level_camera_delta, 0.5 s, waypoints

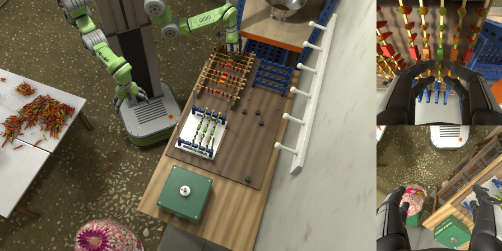R -268 1118 689, 0 100 0, 92 0 38, 126, tips 18 -74 147, 18 74 147, -18 74 147, -18 -74 147. L 264 1252 1111, 28 94 -18, 37 7 93, 16, tips 18 16 146, 18 -16 146, -18 -16 146, -18 16 146. Base. Camera 1373, -1 89 46, 100 1 0

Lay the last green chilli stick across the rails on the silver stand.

R500500500500500500500 L501534500500500500501t500500500i500501500m500500500r500500500 B500500500
